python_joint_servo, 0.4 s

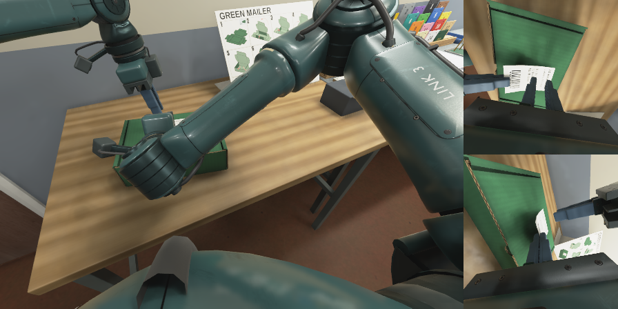R joints 107 4 -109 117 -140 94 30, 467 35 112, 89 -1 -46, 46 -2 89, 0. L joints 110 17 -106 68 118 -83 -44, 545 57 133, -2 -14 -99, 100 -3 -1, 18. Torso joints 267. Base. Head -14 46. Camera 107 -19 396, 67 -17 -72, -24 -97 0
right.servo_j([1.861, 0.072, -1.910, 2.035, -2.443, 1.646, 0.521])
right.gripper.move(0.000)
left.servo_j([1.923, 0.291, -1.853, 1.191, 2.059, -1.443, -0.763])
left.gripper.move(0.018)
torso.move(0.267)
base.move(0.000, 0.000, 0.000)
head.move(-0.245, 0.806)

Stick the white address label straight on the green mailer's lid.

right.servo_j([1.833, 0.092, -1.890, 2.019, -2.384, 1.601, 0.487])
left.servo_j([1.865, 0.246, -1.890, 1.196, 2.035, -1.355, -0.732])
head.move(-0.243, 0.803)
